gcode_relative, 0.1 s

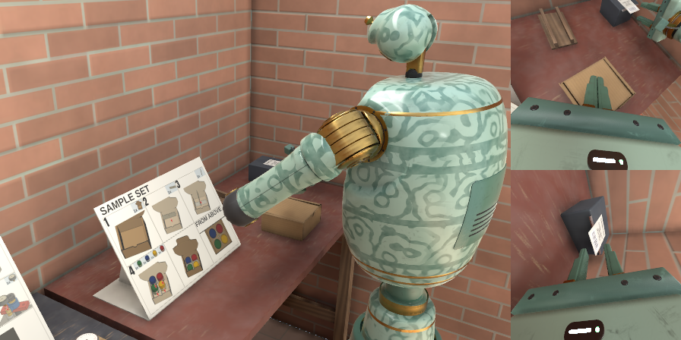R 686 -319 94, 93 11 -34, 33 10 94, 30. L 450 -29 152, 67 -37 -64, -47 -88 0, 0. Base. Camera -507 1050 784, 67 -65 -37, -69 -72 1

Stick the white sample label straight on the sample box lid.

T1 G91 G1 X7.7 Y2.1 Z-3.5
T2 G91 G1 X0.0 Y0.0 Z0.0 A0.0 B0.0 C0.0 S5.0
